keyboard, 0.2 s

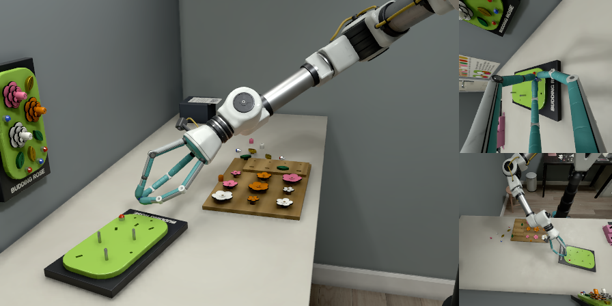R -187 411 851, -75 54 -39, 52 84 17, 7, tips 0 -7 197, 11 4 199, -10 4 199. Base. Camera 1260, 0 35 94, 100 1 0

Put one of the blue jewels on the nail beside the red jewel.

> a6 f8 s8 i1 q1 j2 x7
